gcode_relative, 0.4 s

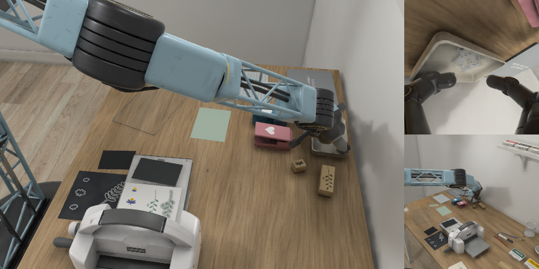R 964 191 797, 31 59 -74, -61 72 32, 47, tips 0 -37 158, 30 124 157, 0 34 160, -30 122 160. Camera 735 -637 1557, -12 70 -70, 99 15 -1

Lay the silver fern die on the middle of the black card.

G91 G1 X-29.9 Y-18.0 Z54.4 A-0.8 B0.7 C-0.6 S52.1
M100 (thumb) 0.0 -1.7 2.9
M100 (index) 0.0 -0.2 -1.3
M100 (middle) 0.0 2.9 4.1
M100 (ring) 0.0 -0.6 0.3
